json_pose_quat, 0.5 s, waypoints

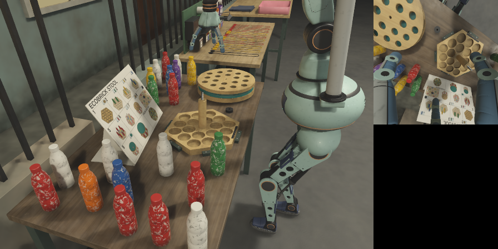R 434 62 352, 0 0 -100, 0 100 0, 142, tips 0 -82 147, 71 41 147, -71 41 147. Base. Camera 91 1255 724, 31 -79 -54, -94 -34 -4
{"arm": {"position": [0.434, 0.062, 0.352], "rotation": [0.001, 0.000, 1.000, 0.000], "gripper": 0.142, "thumb": [0.000, -0.082, 0.147], "index": [0.071, 0.041, 0.147], "middle": [-0.071, 0.041, 0.147]}, "base": [0.000, 0.000, 0.000]}

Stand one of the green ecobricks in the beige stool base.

{"arm": {"position": [0.434, 0.062, 0.353]}, "base": [0.096, -0.006, 0.014]}
